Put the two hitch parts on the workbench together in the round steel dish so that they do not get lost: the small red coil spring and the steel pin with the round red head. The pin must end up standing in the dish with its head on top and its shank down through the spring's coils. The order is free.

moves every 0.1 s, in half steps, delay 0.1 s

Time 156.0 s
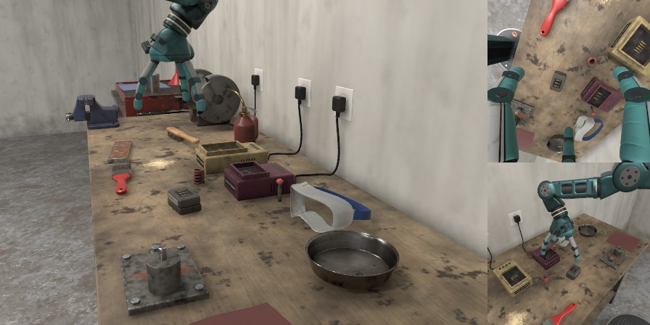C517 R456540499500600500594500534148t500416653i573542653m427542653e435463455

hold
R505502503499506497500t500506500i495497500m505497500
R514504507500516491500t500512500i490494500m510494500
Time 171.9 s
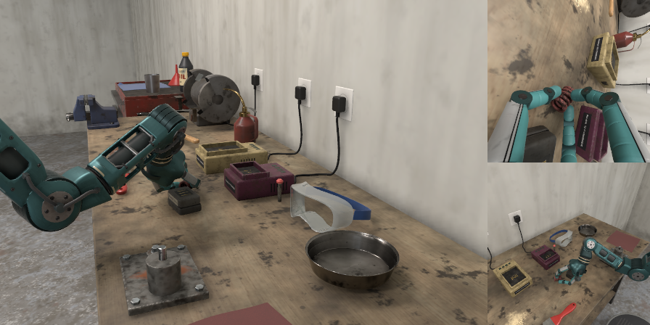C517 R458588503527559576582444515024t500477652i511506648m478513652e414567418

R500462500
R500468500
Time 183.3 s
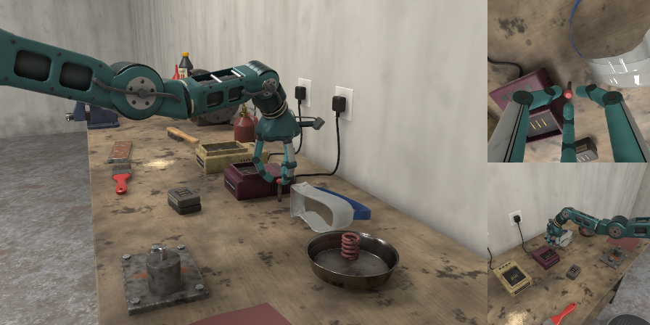C517 R516583486505600504446506416028t500478653i519511653m481511653e449525432

R500504500
hold
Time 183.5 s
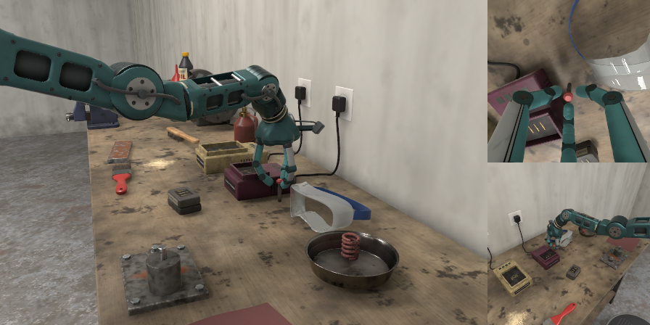C517 R516584486505600504446506416028t500478653i519511653m481511653e449524432

Rt500503500i497498500m503498500
Rt500505500i495497500m505497500
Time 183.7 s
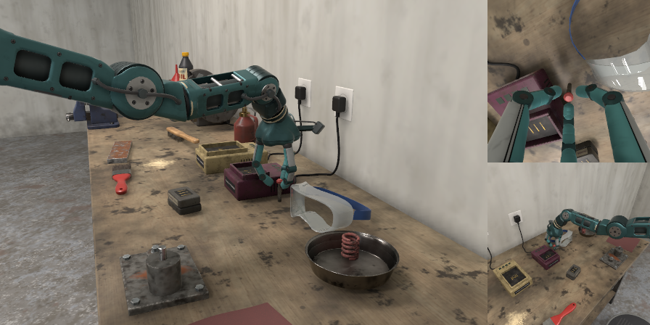C517 R516584487505600505446506416028t500478653i519511653m481511653e449525432

Rt500505500
Rt500505500i495497500m505497500
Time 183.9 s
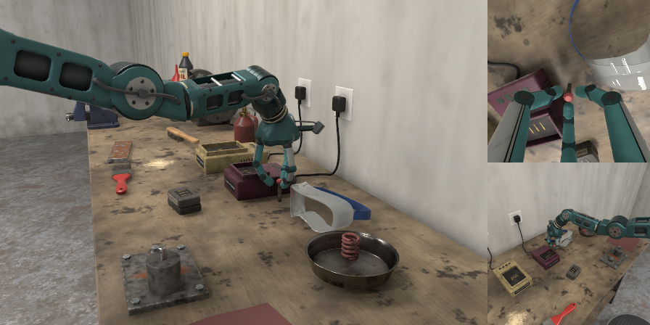C517 R516584486505600505446506416021t500481653i516509653m484509653e449525432

Rt500505500i495497500m505497500
Rt500505500i495497500m505497500
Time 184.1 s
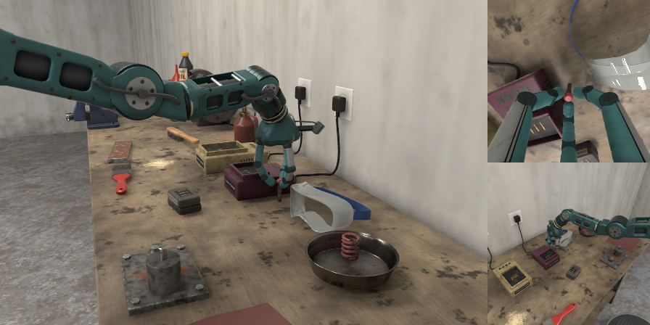C517 R516584486505600505446506416015t500484653i514508653m486508653e449525432

Rt500501499i498499499m502499499
Rt500504497i494497496m506497496
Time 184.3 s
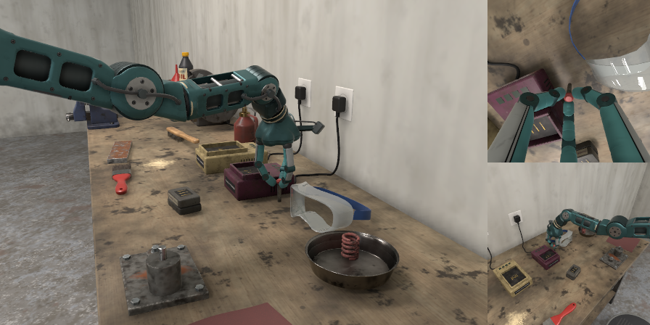C517 R516584486505600505446507416013t500485653i513507654m487507654e449525432

Rt500506497i492495495m508495495
Ri493496496
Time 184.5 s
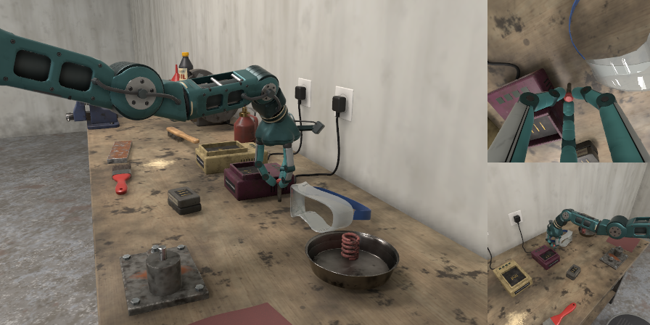C517 R516584486505600504446506416012t500485652i512507653m488507653e449525432

Rt500505498m507496496
hold
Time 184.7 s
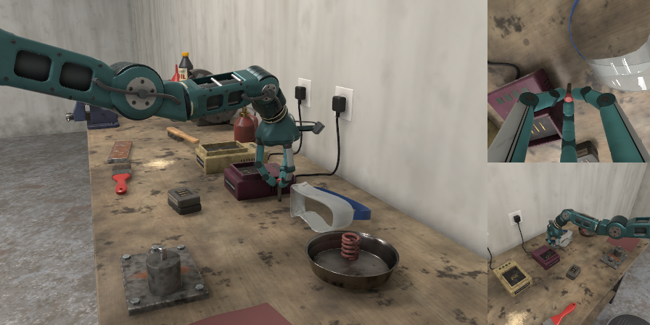C517 R516584487505600504446506416012t500486652i512507652m488507653e449525432

hold
R500478500
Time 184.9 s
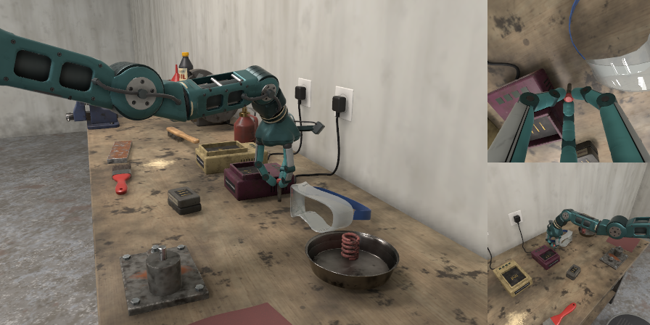C517 R516584486505600504446506416012t500486652i512507652m488507652e449525432

R500452500498502499500
R504426493500506500500
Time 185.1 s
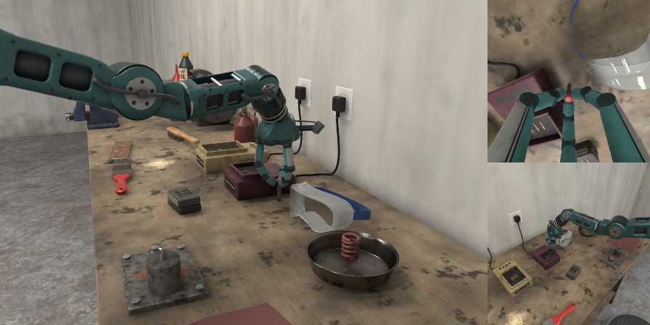C517 R516581487505600504445506416012t500486652i512507652m488507652e449525432

R506410483500510500500
R514410458500514500500
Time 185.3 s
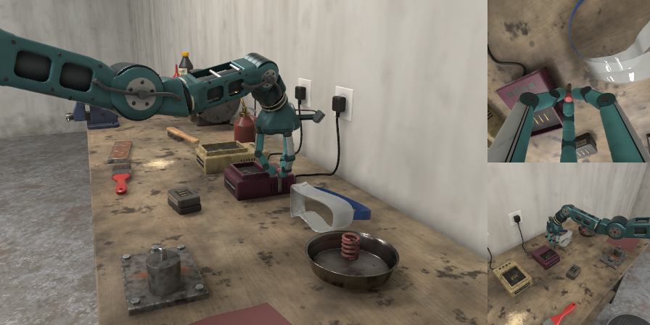C517 R517573486505600504443507418012t500486652i512507652m488507652e449525432

R523424433500516500500
R532454411499516502500
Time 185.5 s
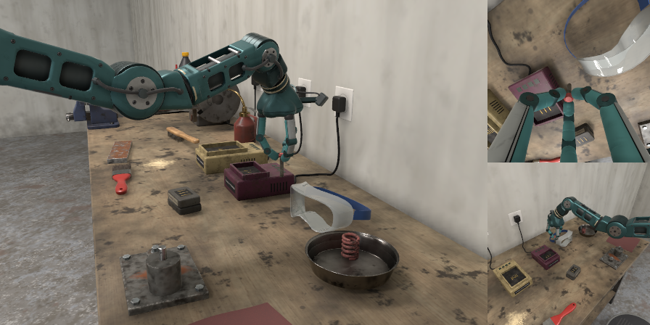C517 R518564481506600504439507421012t500486652i512507652m488507652e451525429

R537478400499516502500
R540494395499518502500
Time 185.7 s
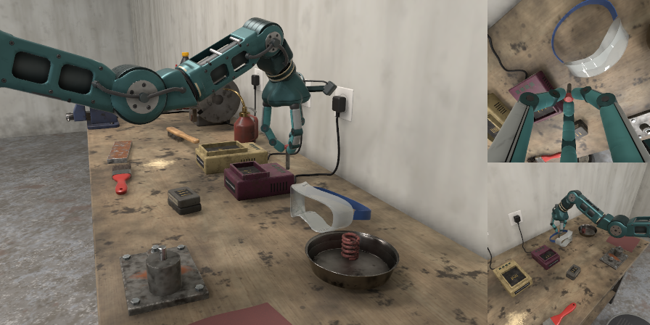C517 R522560471506600504435507425012t500486652i512507652m488507652e453527424

R538498394499518502500
R537500395499518502500
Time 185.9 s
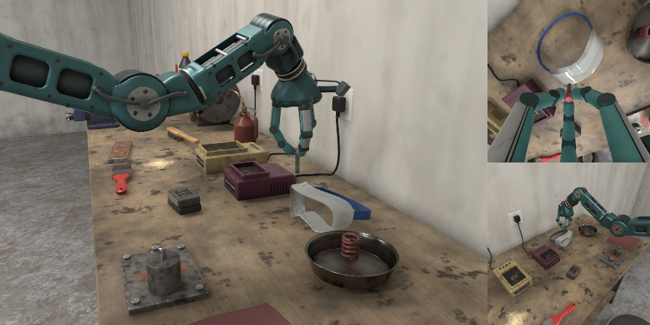C517 R526560460505600503430506429012t500486652i512507652m488507652e455528418

R537500395499518502500
R538500394500518500500
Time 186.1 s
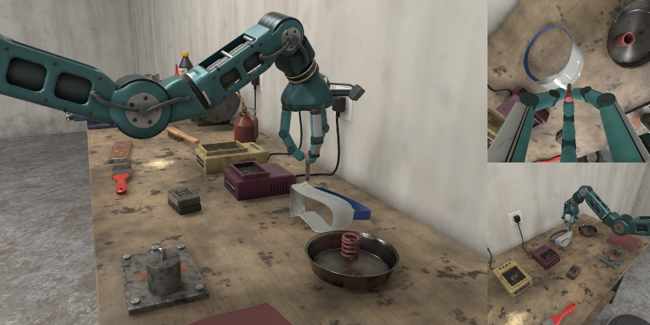C517 R529560449505600503425506434012t500486652i512507652m488507652e457529413

R538500394500518500500
R537506400500516500500
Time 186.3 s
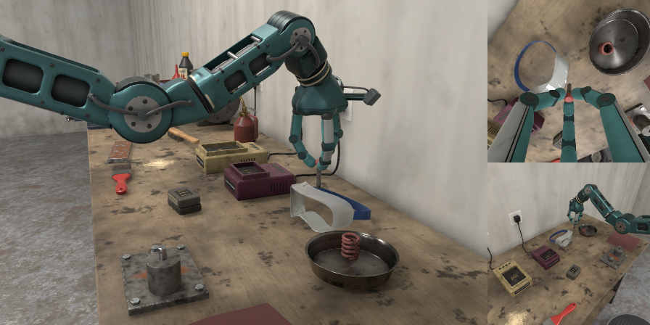C517 R533560438505600503421506439012t500486652i512507652m488507652e458529407

R534510405499514502500
R529522420499512502500
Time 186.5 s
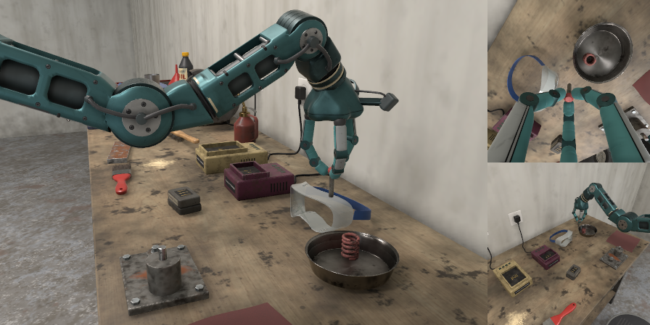C517 R537560427505600503418506444012t500486652i512507652m488507652e460528402

R521532441500510500500
R513538466498508499500
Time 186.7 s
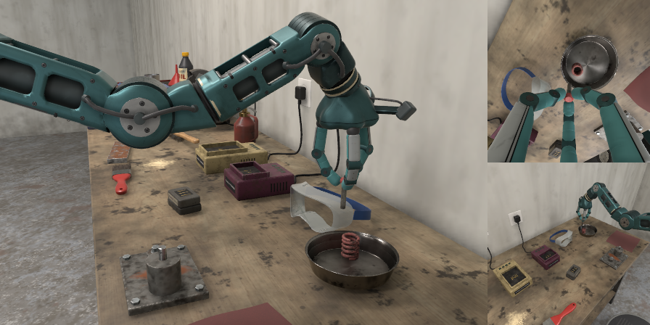C517 R540563419504600503415505447012t500486652i512507652m488507652e461528398

R505534485
R502520496
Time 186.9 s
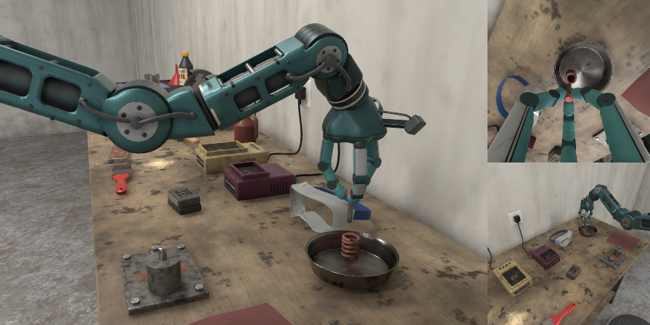C517 R541567416504600502414505449012t500486652i512507652m488507652e460529398

R501508498
hold
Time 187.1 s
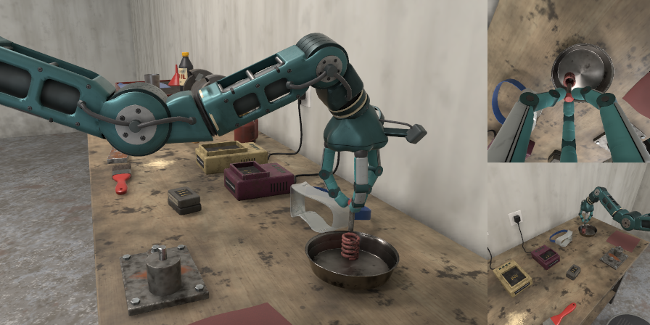C517 R541569416505600502414505449012t500486652i512507652m488507652e460530397

hold
R497512501
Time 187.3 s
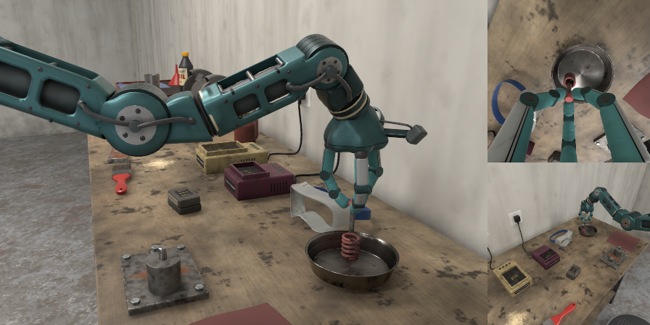C517 R541569416505600502414505449012t500486652i512507652m488507652e460530397

R498526504
R498534504
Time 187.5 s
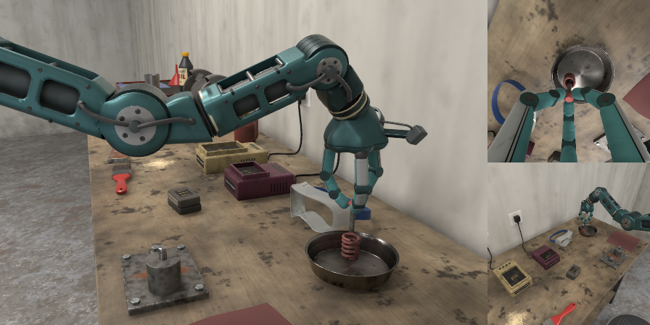C517 R541570416505600502414505449012t500486652i512507652m488507652e460531397

R500534500
R500536500
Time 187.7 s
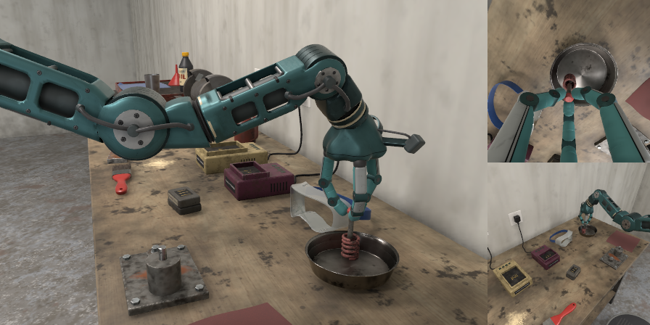C517 R541574416504600502414505449012t500486652i512507652m488507652e459532397

R500534500
R500526500
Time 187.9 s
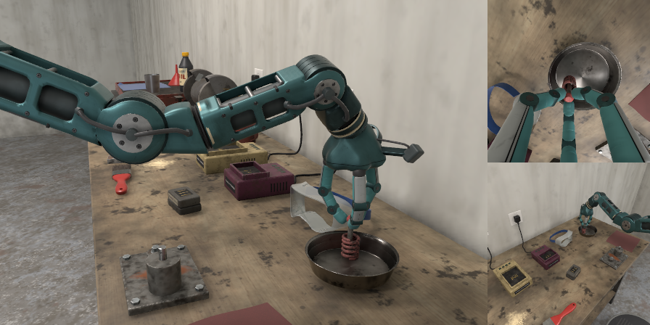C517 R541578416504600502414505449012t500486652i512507652m488507652e459533397

R500516500
R500508500
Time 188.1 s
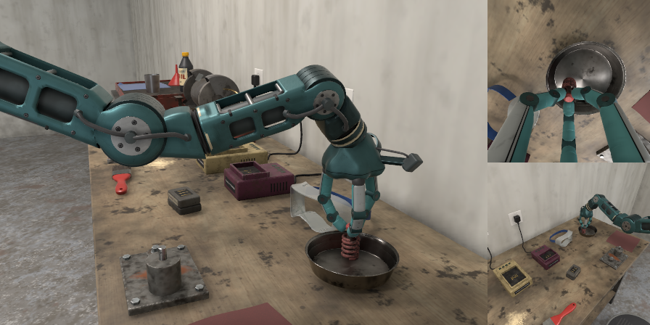C517 R541580416504600502414505449012t500486652i512507652m488507652e458533397

hold
hold
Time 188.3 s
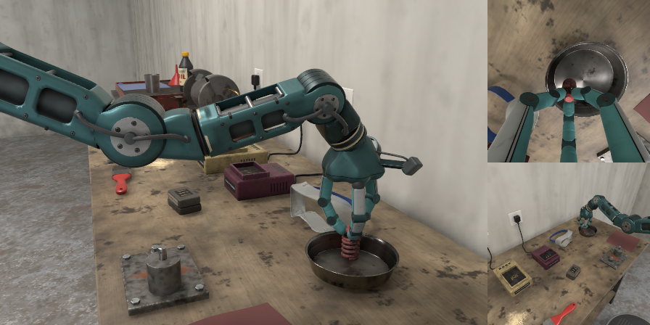C517 R541581416505600502414505449012t500486652i512507652m488507652e458534397

R500500500502500501500t500504498i495497497m505497497
Rt500501499i498499499m502499499
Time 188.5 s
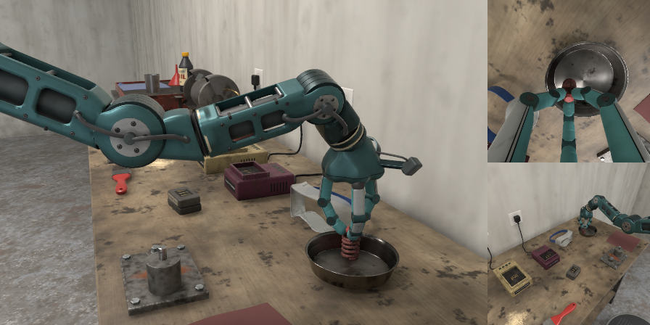C517 R541581416504600502414505449012t500486652i512507652m488507652e458534397

Rt500499500i501500500m499500500
Rt500499500i501501500m499501500
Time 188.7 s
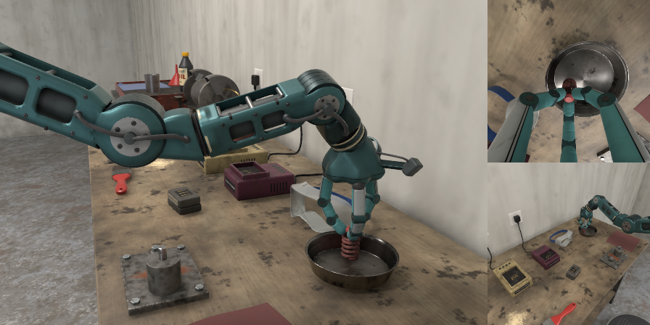C517 R541581416504600502414505449015t500484652i513508653m487508653e458533397

Rt500498500i502501500m498501500
Rt500497500i502501500m498501500
Rt500495500i504502500m496502500
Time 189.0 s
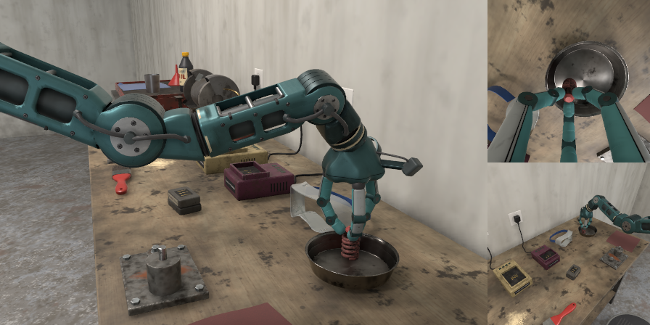C517 R541581416504600502414505449017t500483652i514508652m486508652e458533397

hold
Rt500498500
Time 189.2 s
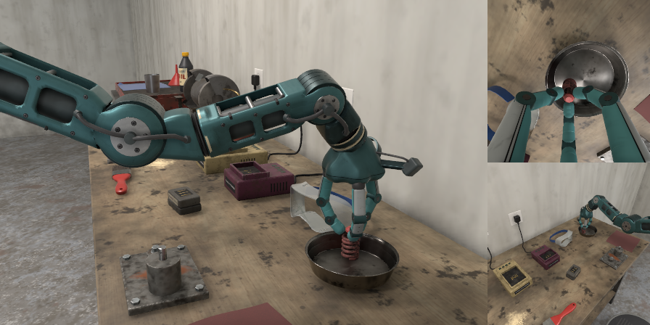C517 R541581416504600502414505449022t500480652i516509652m484510652e458533397

hold
hold
hold
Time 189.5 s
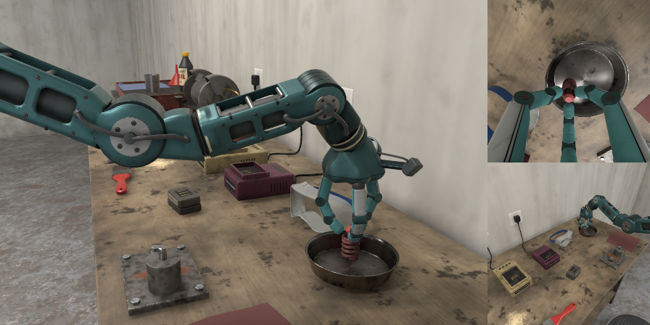C517 R541581416504600502414505449024t500479652i517510652m482510652e458533397

R500484500t500495500i505503500m495503500
R500466500t500492500i507504500m493504500
R500448500t500493500
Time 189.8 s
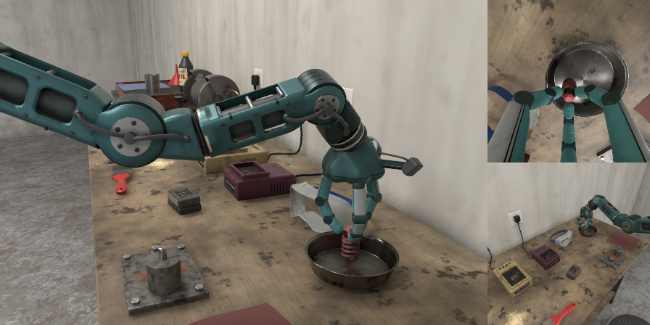C517 R541579416504600502414505449029t500477652i519511652m481511652e459533397

R498440499
R500440500
